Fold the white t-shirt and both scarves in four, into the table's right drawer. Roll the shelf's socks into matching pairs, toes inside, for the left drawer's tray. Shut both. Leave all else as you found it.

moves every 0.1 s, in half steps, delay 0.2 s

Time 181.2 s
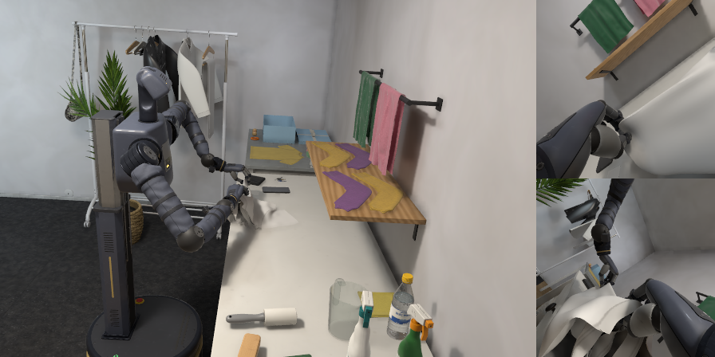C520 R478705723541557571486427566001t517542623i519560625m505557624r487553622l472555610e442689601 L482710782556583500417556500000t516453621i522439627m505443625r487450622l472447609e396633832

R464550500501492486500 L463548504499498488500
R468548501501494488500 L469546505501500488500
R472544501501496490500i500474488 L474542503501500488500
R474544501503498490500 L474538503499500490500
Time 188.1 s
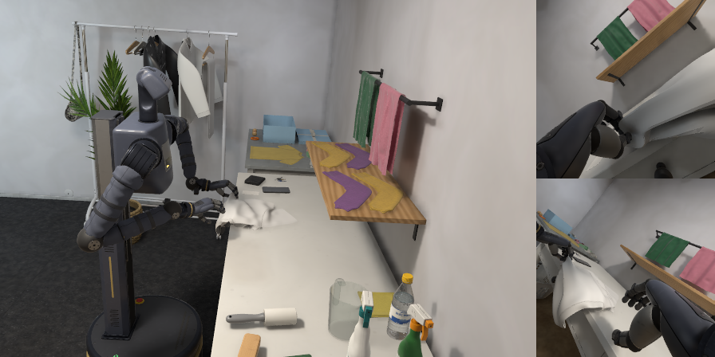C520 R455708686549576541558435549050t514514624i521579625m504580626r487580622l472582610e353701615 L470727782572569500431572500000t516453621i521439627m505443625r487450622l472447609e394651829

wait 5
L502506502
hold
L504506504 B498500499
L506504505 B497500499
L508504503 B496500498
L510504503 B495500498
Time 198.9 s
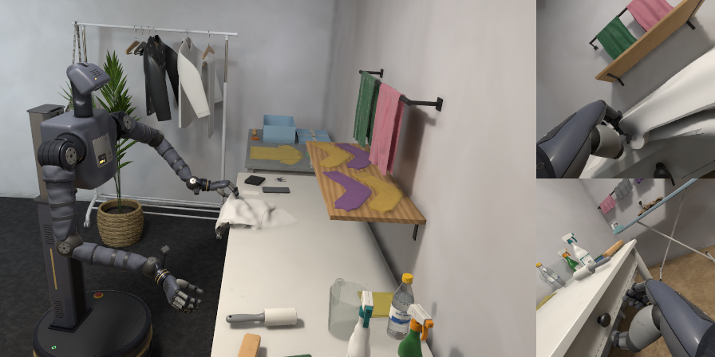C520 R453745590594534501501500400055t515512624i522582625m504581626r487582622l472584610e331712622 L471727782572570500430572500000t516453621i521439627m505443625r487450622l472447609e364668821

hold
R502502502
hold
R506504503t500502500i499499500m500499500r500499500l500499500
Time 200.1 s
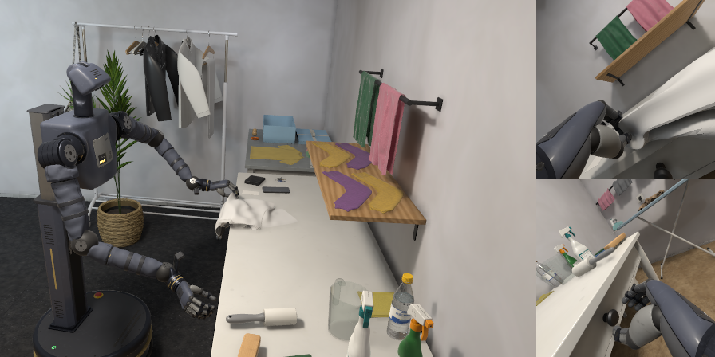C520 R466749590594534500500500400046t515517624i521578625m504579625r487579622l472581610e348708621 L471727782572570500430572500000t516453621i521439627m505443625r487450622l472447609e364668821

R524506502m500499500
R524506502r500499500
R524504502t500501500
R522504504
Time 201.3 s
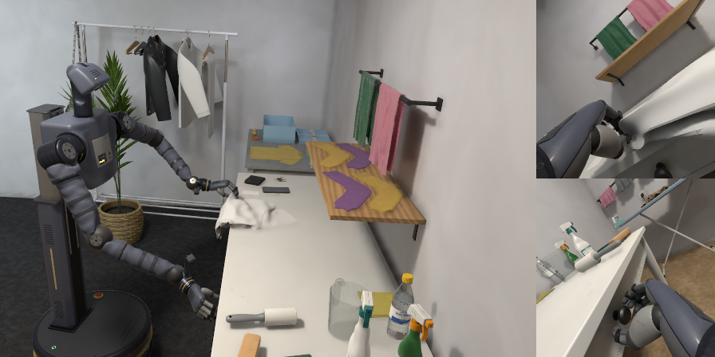C520 R475751590594534500500500400042t515519624i521576625m504576625r487576622l472579609e358704623 L471727782572570500430572500000t516453621i521439627m505443625r487450622l472447609e364668821

Rt500498501i500500501m500499501r500498500
Rt500500501i500499500m500500501r500494500l500494500
Rt501514497i500492499m500496499r500497500l500497500
Rt500499500i500498500m500497500
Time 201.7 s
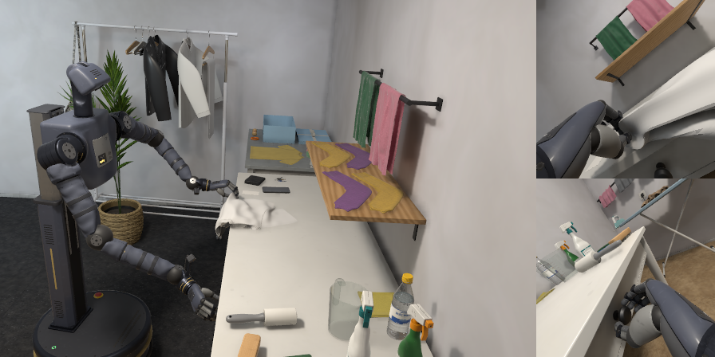C520 R475751590594534500500500400035t515524624i521573625m504574625r487574622l472576609e358704623 L470727782572570500430572500000t516453621i521439627m505443625r487450622l472447609e364668821

Rt499497500i500501500m500499500r500498500l500499500
Rt500508498i499495499m500497499r500496500l500496500
Rt502525492i499487497m500493498
Rt504536485i499481494m500490496
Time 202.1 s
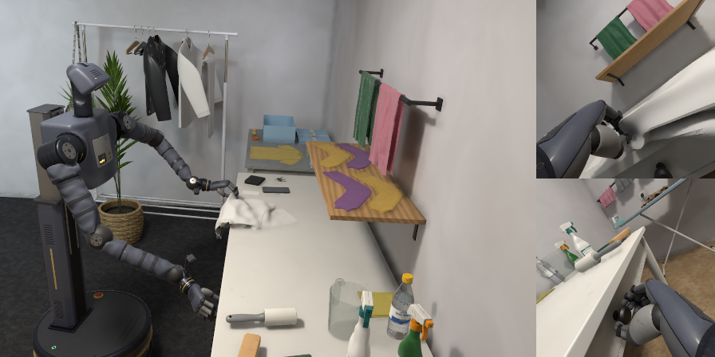C520 R475751590594534500500500400032t515525624i521571625m504572626r487570622l472573609e358704623 L470727782572570500430572500000t516453621i521439627m505443625r487450622l472447609e364668821

Rt503531487i500482495
Rt504532486i499481494m501488496r500499500l500499500
Rt504535484i499479493m501487496
hold
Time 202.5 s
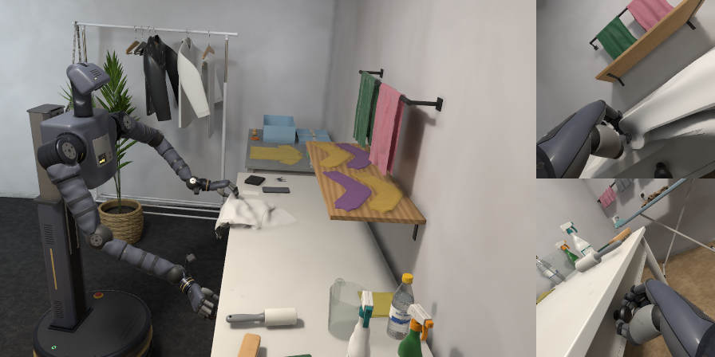C520 R475751590594534500500500400025t515531623i521569625m503572625r487566622l472569609e358704623 L470727782572570500430572500000t516453621i521439627m505443625r487450622l472447609e364668821

Rt504536483i499478493m501485495r500498500l500498500
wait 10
R494502499
R490502501
R484502500
R478502500
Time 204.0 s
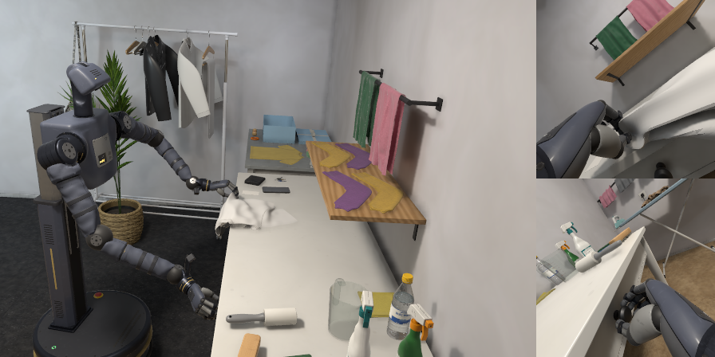C520 R475751590594534500501500400025t515531623i522569625m504572625r487565622l472567609e358704623 L471727782572570500430572500000t516453621i521439627m505443625r487450622l472447609e364668821

R472502499 L500504502
R468502499
R464502499
R462502498
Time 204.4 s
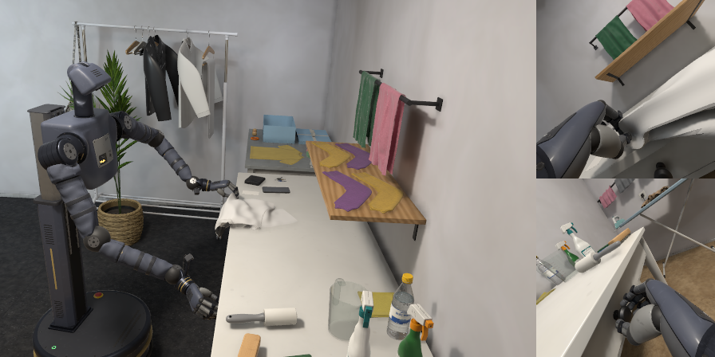C520 R472751590594534501501500400024t515531624i522569625m504572626r487565622l472567609e353706622 L471727782572570500430572500000t516453621i521439627m505443625r487450622l472447609e364668821

R462502498 L502504502
R462502498
R460502498
R458502500 L500504504
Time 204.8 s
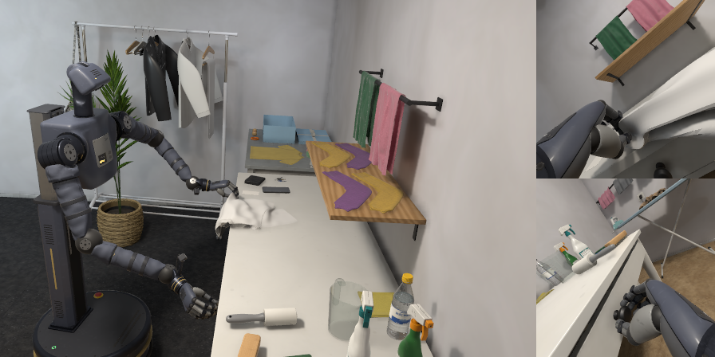C520 R465751590594534500501500400024t515531624i522569625m504572626r487565622l472567609e346709622 L471727782572570500430572500000t516453621i521439627m505443625r487450622l472447609e364668821

R456502500
R454502500e451504471
R450502499
R446502501
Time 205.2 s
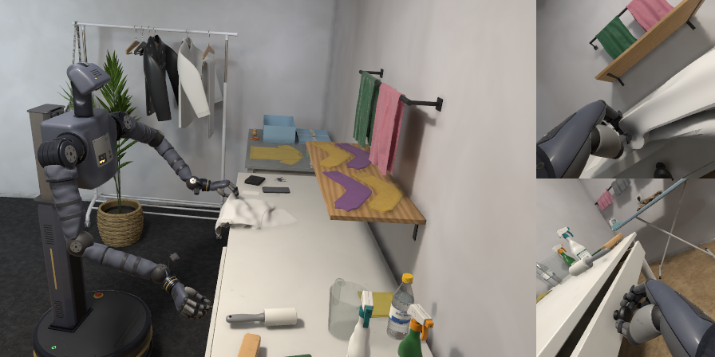C520 R458751590594534500500500400024t515531624i522569625m504572626r487565622l472567609e337711620 L471727782572570500430572500000t516453621i521439627m505443625r487450622l472447609e364668821

R444502501
R442502500
R440502500
R438502500
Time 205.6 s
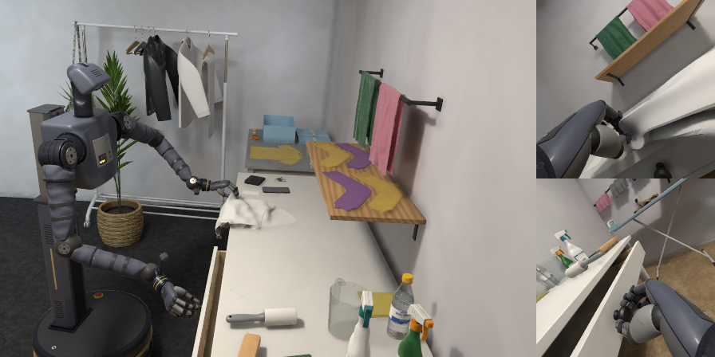C520 R447751590594534500500500400024t515531624i522569625m504572626r487565622l472567609e326712619 L471727782572570500430572500000t516453621i521439627m505443625r487450622l472447609e364668821

R434502500
R430502501
R428502501
R426502501
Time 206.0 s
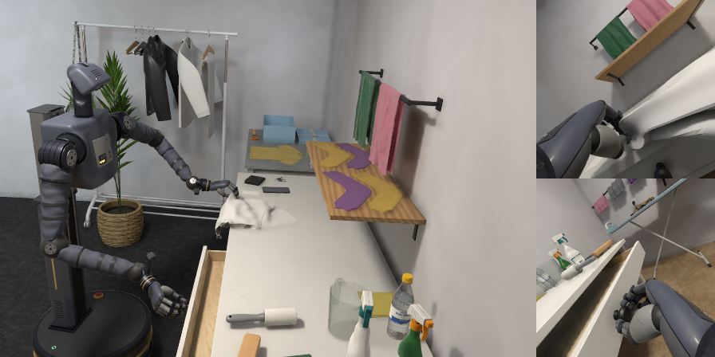C520 R435751590594534500500500400024t515531624i522569625m504572626r487565622l472567609e314711618 L471727782572570500430572500000t516453621i521439627m505443625r487450622l472447609e364668821

R424502501
R422502500e432474471
R419502502
R421502502
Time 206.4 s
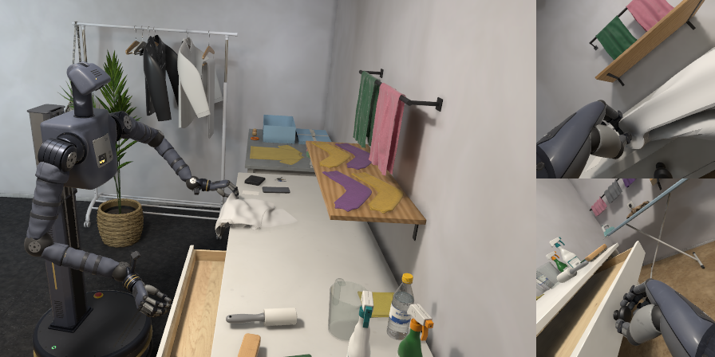C520 R420751590594534500500500400024t515531624i522569625m504572626r487565622l472567609e300708616 L471727782572570500430572500000t516453621i521439627m505443625r487450622l472447609e364668821

R447502503
R478502502
hold
hold
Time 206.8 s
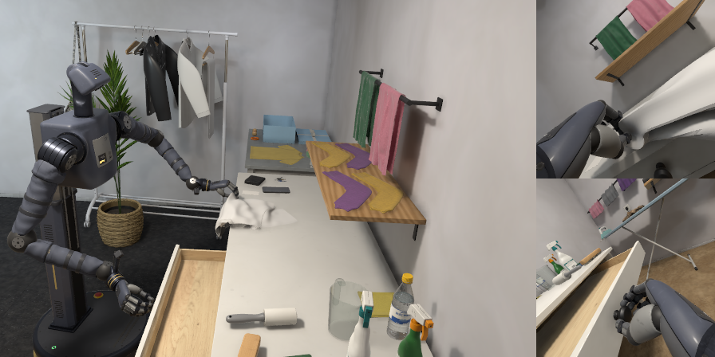C520 R408751589594534500500500400024t515531623i522569625m504572626r487565622l472567609e291705615 L470727782572570500430572500000t516453621i521439627m505443625r487450622l472447609e364668821

R488502503
R478502504
R468502503
R466502503
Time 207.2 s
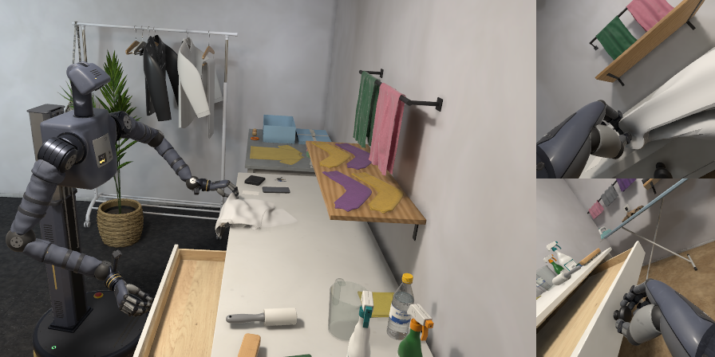C520 R407751589594534500500500400024t515531624i522569625m504572626r487565622l472567609e290704615 L471727782572570500430572500000t516453621i521439627m505443625r487450622l472447609e364668821

R466502503
R466502503
R466502503
R466502503
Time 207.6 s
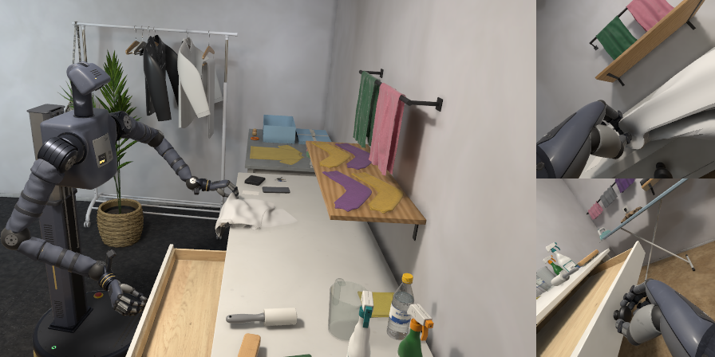C520 R401751589594534500500500400024t515531623i522569625m504572626r487565622l472567609e285702615 L470727782572570500430572500000t516453621i521439627m505443625r487450622l472447609e364668821

R466502503 L502504502
R470502503 L502504504
R480502504
Rt505535483m501484494
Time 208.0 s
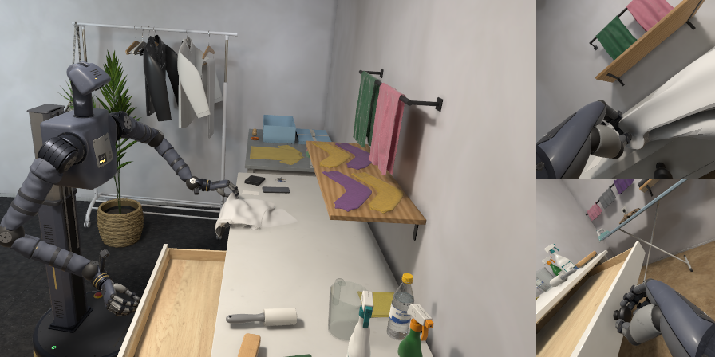C520 R395751589594534500500500400024t515531623i522569625m504572626r487565622l472567609e280699614 L471727782572570500430572500000t516453621i521439627m505443625r487450622l472447609e364668821

hold
hold
hold
R488502503
R480502504
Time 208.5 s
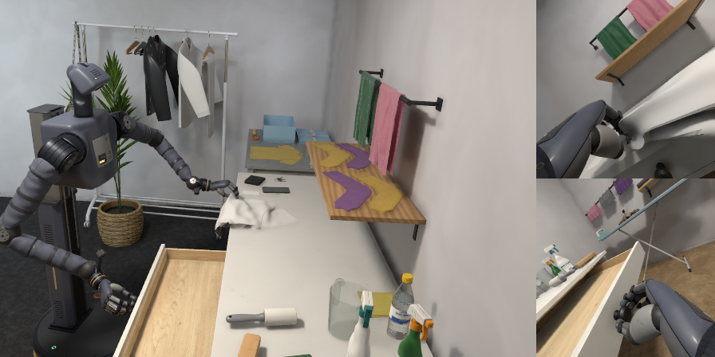C520 R393751589594534500500500400024t515531623i522569625m504572626r487565622l472567609e280699614 L471727782572570500430572500000t516453621i521439627m505443625r487450622l472447609e364668821

R474502503
R474502503
R474502503
R478502504
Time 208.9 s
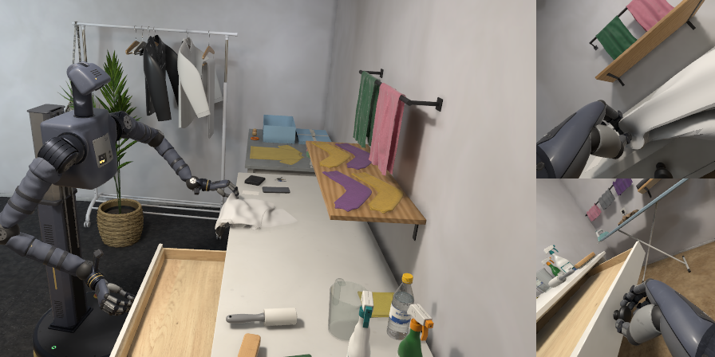C520 R390751589594534500500500400024t516531624i522569625m504572626r487565622l472567609e277697614 L471727782572570500430572500000t516453621i521439627m505443625r487450622l472447609e364668821

R483502504
hold
hold
hold
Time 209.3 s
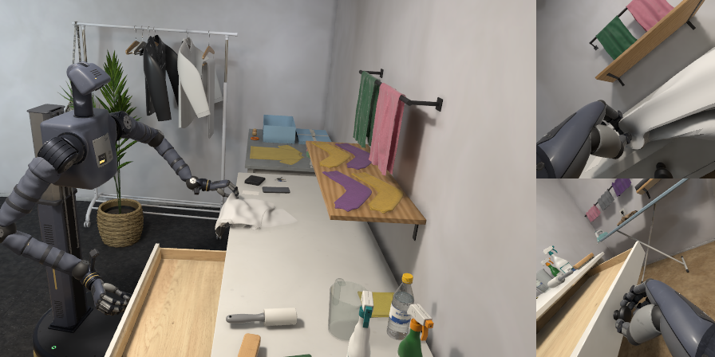C520 R387751589594534500500500400024t516531624i522569625m504572626r487565622l472567609e275695614 L471727782572570500430572500000t516453621i521439627m505443625r487450622l472447609e364668821

R485502505
R474502503
R465502505
R467502505e487478473
R480502504e493482473
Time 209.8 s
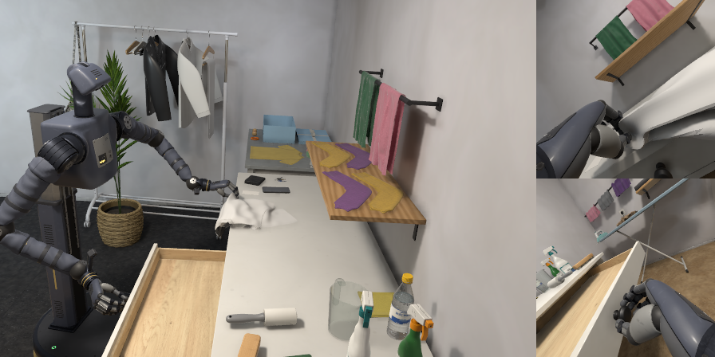C520 R384751589594534500500500400024t516531623i522569625m504572626r487565622l472567609e273694614 L471727782572570500430572500000t516453621i521439627m505443625r487450622l472447609e364668821

hold
hold
hold
hold
R487502505
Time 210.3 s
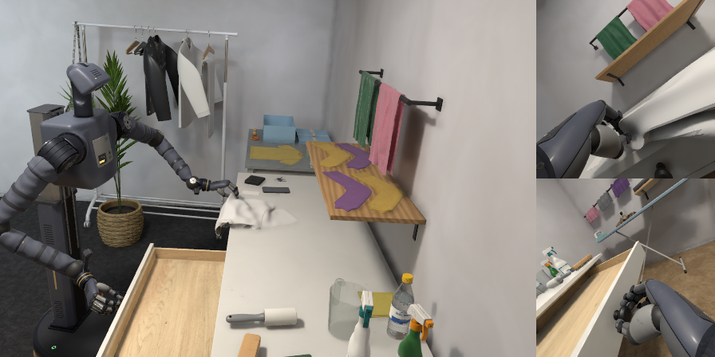C520 R381751589594534500500500400024t516531623i522569625m504572626r487565622l472567609e272692612 L471727782572570500430572500000t516453621i521439627m505443625r487450622l472447609e364668821

R478502504
R469502505
R469502505
R480502504
hold
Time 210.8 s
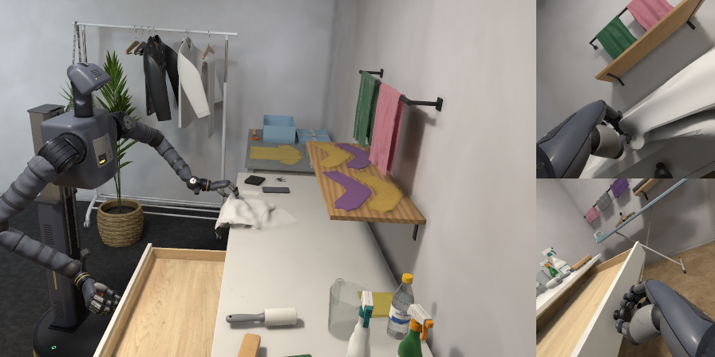C520 R378751589594534500500500400024t516531623i522569625m504572626r487565622l472567609e269690612 L471727782572570500430572500000t516453621i521439627m505443625r487450622l472447609e364668821

hold
hold
R500502504
hold
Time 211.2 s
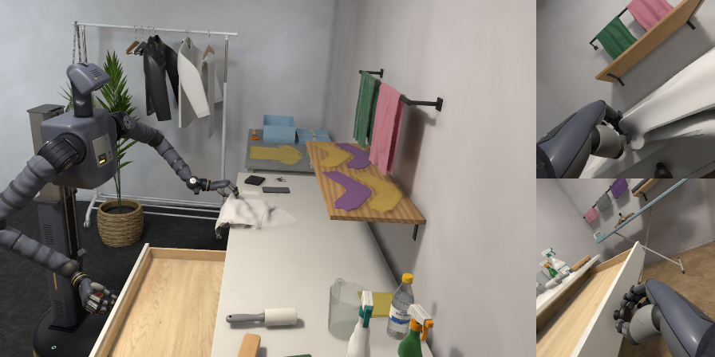C520 R376751589594534500500500400024t516531623i522569625m504572626r487565622l472567609e269689612 L471727782572570500430572500000t516453621i521439627m505443625r487450622l472447609e364668821

Rt503528489i498483496m501487496
R502502504t501510497i499494499m501496499
Rt500499500i500501500m500501500r500501500l500501500
Rt500498500i500502500m500502500r500503500l500503500
Rt500497500i500503500m500503500r500504500l500504500
hold
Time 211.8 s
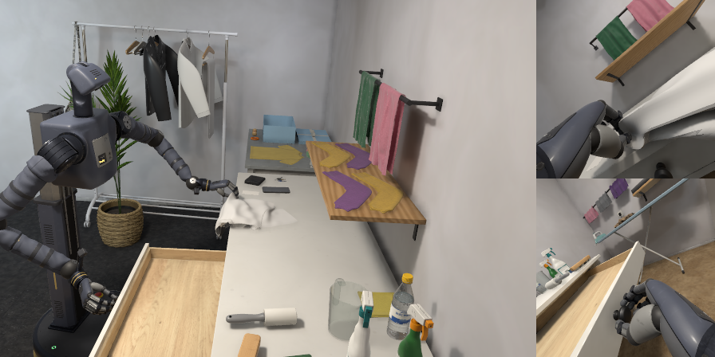C520 R376751589594534500500500400029t516529624i522571625m504574626r487565622l472568609e269690612 L470727782572570500430572500000t516453621i521439627m505443625r487450622l472447609e364668821

Rt500494500i500504500m500504500r500506500l500506500
R502500504t500491500i499506499m500502499r500508500l500508500
Ri499506500m500499500l500506500
Ri499501500
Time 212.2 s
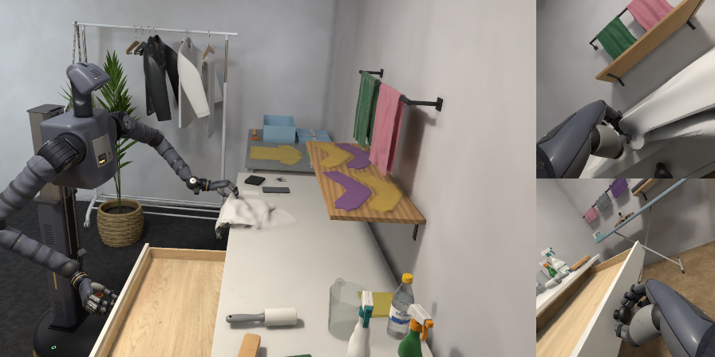C520 R376751589594534500500500400038t515524624i522575625m504578626r487572622l472575609e269690612 L471727782572570500430572500000t516453621i521439627m505443625r487450622l472447609e364668821

Rt500494501i500502501m500502500r500505500l500505500
Ri500501500
hold
hold
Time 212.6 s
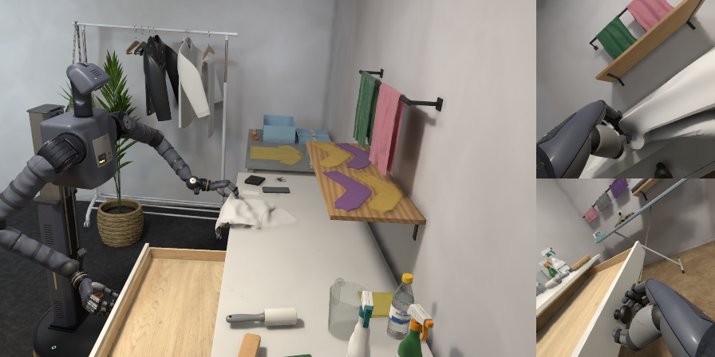C520 R376751589594534500500500400048t515516624i521579626m504578626r487579622l472581610e269690612 L471727782572570500430572500000t516453621i521439627m505443625r487450622l472447609e364668821

R500498504t500498500i500501500m500502500r500502500l500501500
R489490505
R475482508t500498500i500502500m500502500r500502500l500502500
R467472511t500498500
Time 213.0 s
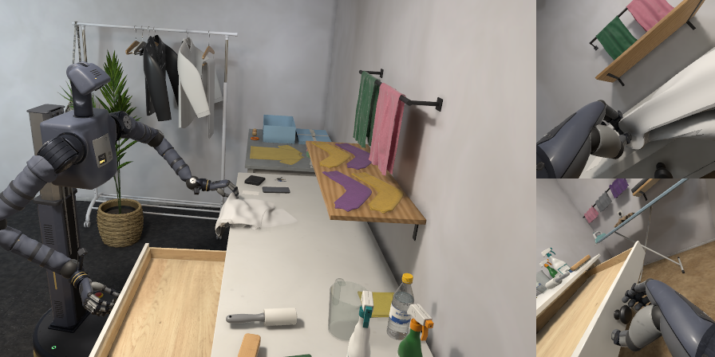C520 R375750589594534500500500400052t515514625i521580625m504580625r487581622l472583609e268689612 L471727782572570500430572500000t516453621i521439627m505443625r487450622l472447609e364668821

R467462513498498500500i500502500m500501500r500501500l500502500
R481460514490492499500r500501500
R494462516480486498500t500499500m500501500r500501500
R504462517474482497500
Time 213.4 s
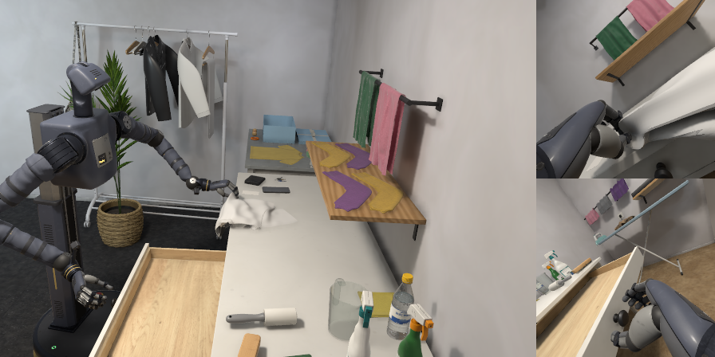C520 R369743591594534501502497400055t515512625i521582625m504582625r487582622l472585609e262681611 L470727782572570500430572500000t516453621i521439627m505443625r487450622l472447609e364668821

R508460519470480497500t500499500i500501500m500501500r500501500 L502506502
R510456523470480497500
R511456527470480497500t500499500m500501500r500501500l500501500
R513456529470480497500e509474453
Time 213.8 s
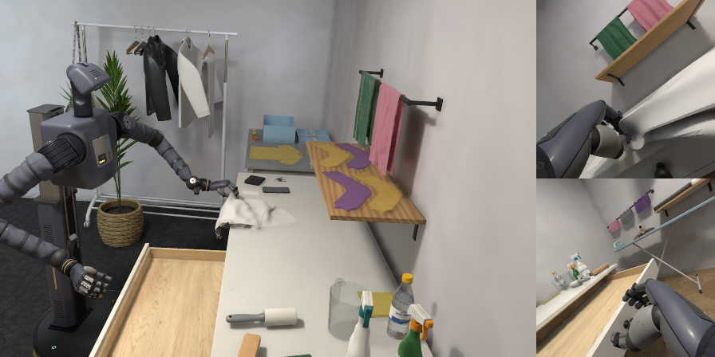C520 R370733595594534507516477404056t515511625i521583625m504582625r487583622l472585609e260677607 L470727782572570500430572500000t516453621i521439627m505443625r487450622l472447609e364668821

R515456532470480497500t500499500i500501500r500501500
R515458534470480497500
R516462538470478497500t500499500m500501500r500501500
R518466540470478499500
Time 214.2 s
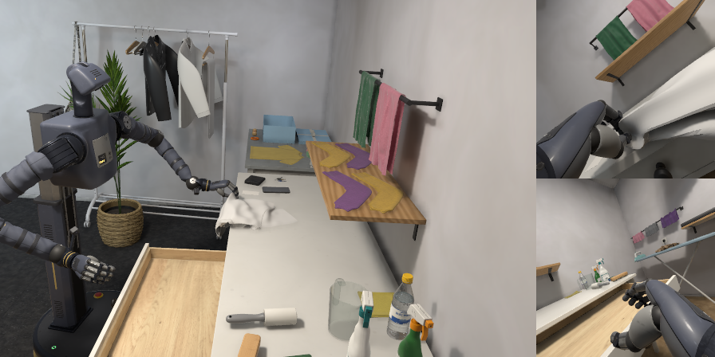C520 R373724601593535513529456415058t515511625i521583625m504583625r487584622l472586609e261674602 L470727782572570500430572500000t516453621i521439627m505443625r487450622l472447609e364668821

R518468540470480499500t500499500i500501500m500501500r500501500l500501500
R518474542470480497500
R520480546472480497500t500498500i500502500m500502500r500501500l500501500
R521484554472480501500
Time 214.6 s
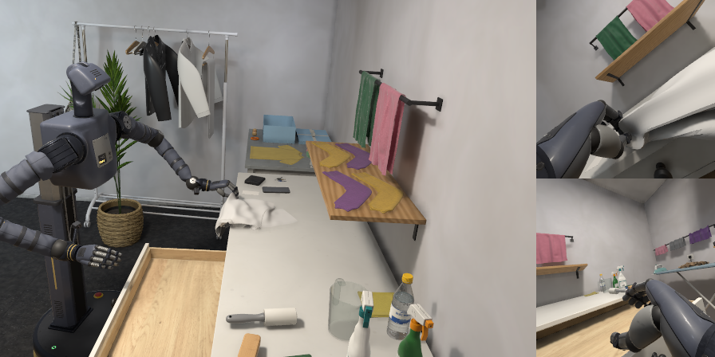C520 R377716609590538519540438433059t515510625i521584625m504584625r487585622l472587609e262672598 L470727782572570500430572500000t516453621i521439627m505443625r487450622l472447609e364668821

R522486564472482503500r500502500l500501500
R525488575472482503500
R528488583474482501500t500499500i500501500m500501500l500502500
R529488591474482501500e518520496
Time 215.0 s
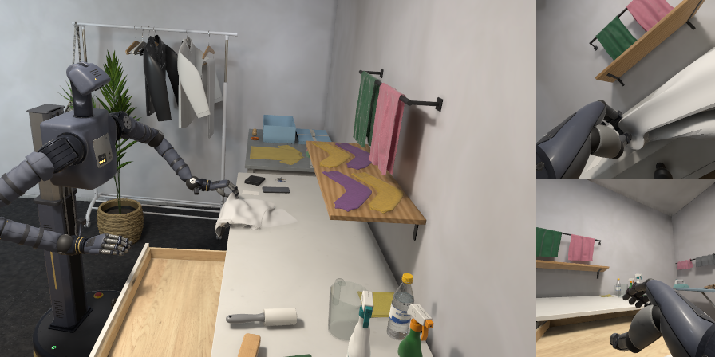C520 R382713622587544523549427453062t515508625i521585625m504586625r487586622l472588609e264675599 L470727782572570500430572500000t516453621i521439627m505443625r487450622l472447609e364668821

R533490598472482503500t500498500i500502500m500502500r500501500
R534492602472480503500
R534492604474480503500t500498500r500502500l501501500
R536492604474482503500
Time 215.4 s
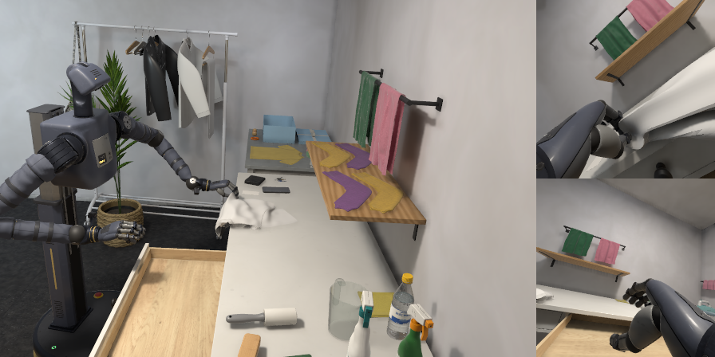C520 R389710642583550525555420477065t515507625i522587625m504587625r487587622l472590609e266685608 L470727782572570500430572500000t516453621i521439627m505443625r487450622l472447609e364668821

R536496604472482503500t500498500i499501500m500501500r500502500l500501500
R538498602472482503500
R539498596474482503500i500502500m500502500l499502499
R537500590476484504500
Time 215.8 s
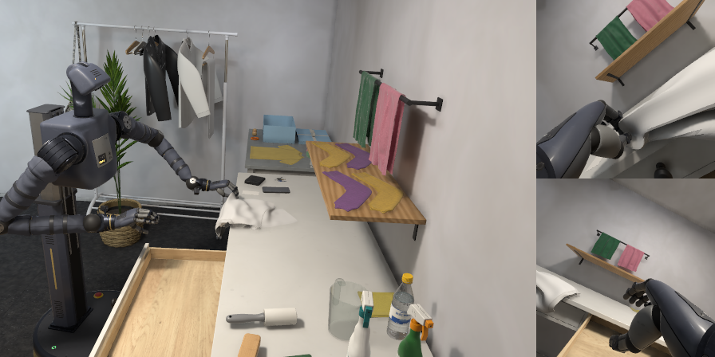C520 R397708663578557524559419501068t515505625i521588625m504588625r487589622l472590609e270696632 L470727782572570500430572500000t516453621i521439627m505443625r487450622l472447609e364668821

R538502584480486502500t500499500r500501500
R539508578490492499500l501500500
R536510568498496498500l501499501
R522510542e522516476
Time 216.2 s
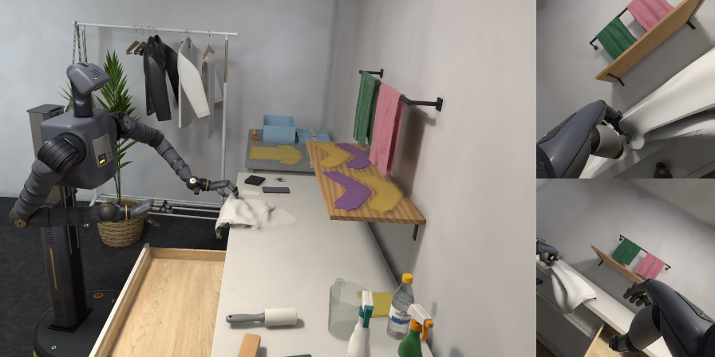C520 R405708681576561523558421518070t515504625i521589625m503589625r487590622l472591608e278701653 L470727782572570500430572500000t516453621i521439627m505443625r487450622l472447609e364668821

R508506517l500501500e509514449
Re502512438
Re500510438
Re500508440
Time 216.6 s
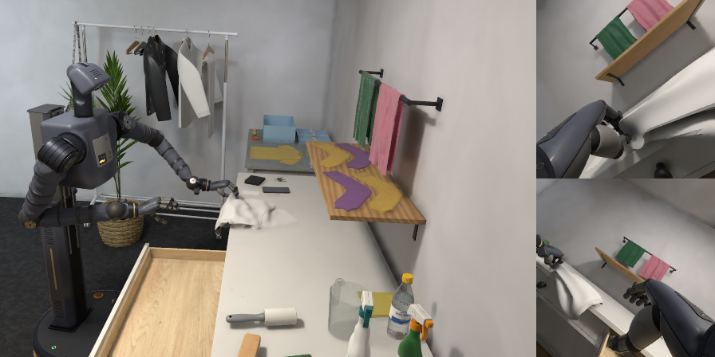C520 R408709686576561524558420519070t515504625i521589625m503589625r487590622l473591608e282703653 L470727782572570500430572500000t516453621i521439627m505443625r487450622l472447609e364668821

Re500508442
Re499506446
Re499504446
Re499504446
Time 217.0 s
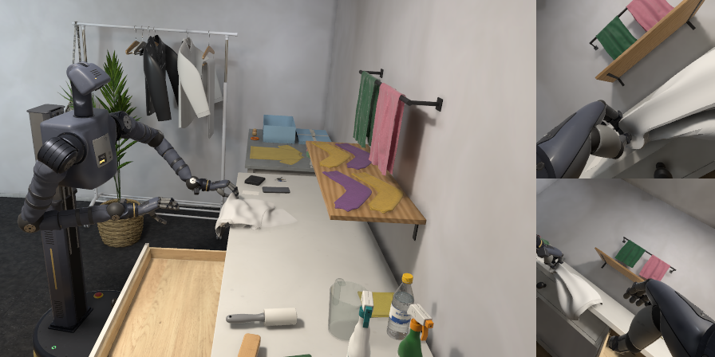C520 R408709686576561524558420519070t515504625i521589625m503589625r487590622l473592608e284705649 L470727782572570500430572500000t516453621i521439627m505443625r487450622l472447609e364668821

Re501504446
Re501504444
Re501502444
Re501502444
